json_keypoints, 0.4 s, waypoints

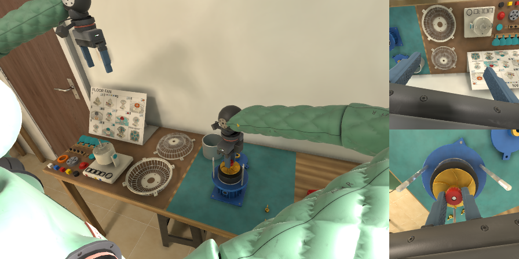R 656 -99 958, 0 0 -100, 100 -10 0, 27. L 516 350 1334, 0 0 -100, 8 100 0, 110. Base. Camera 108 -363 1571, 64 49 -59, 56 -82 -8
{"right": {"points": [655.8, -99.0, 1078.2, 632.5, -96.8, 958.2, 679.0, -101.4, 958.2]}, "left": {"points": [516.0, 349.9, 1454.1, 521.1, 414.4, 1334.0, 511.2, 284.8, 1334.3]}, "base": [0.0, 0.0, 0.000]}

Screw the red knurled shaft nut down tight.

{"right": {"points": [656.1, -98.9, 1080.6, 627.3, -96.1, 960.6, 684.7, -102.3, 960.6]}, "left": {"points": [515.8, 349.9, 1454.2, 520.9, 414.4, 1334.0, 511.0, 284.8, 1334.4]}}
